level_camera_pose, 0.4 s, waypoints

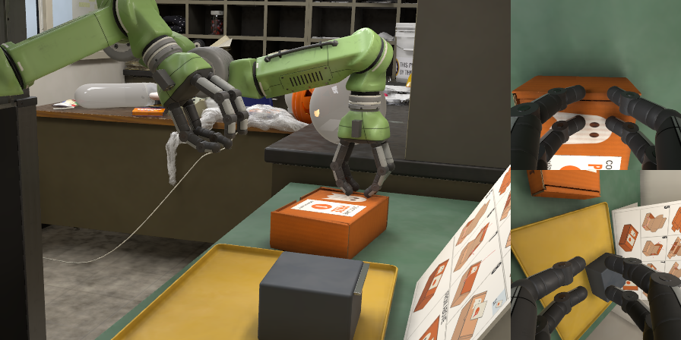R -40 160 963, 64 71 -31, 61 -71 -36, 19, tips 18 -18 146, 18 17 147, -18 17 146, -18 -18 146. L 212 290 1182, 3 100 -1, 88 -3 -47, 21, tips 18 19 147, 18 -19 146, -18 -19 146, -18 19 147. Base. Camera 369, 1 22 98, 100 -3 0
R490540491564571469561429464019t500500500i500500500m500500500r500500500 L553572546503600499588497453021t500500500i500500500m500500500r500500500 B500500500

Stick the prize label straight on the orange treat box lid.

R490540491564571469561429464018r500501500 L544574528503600499588497453022r500500499 B500500501
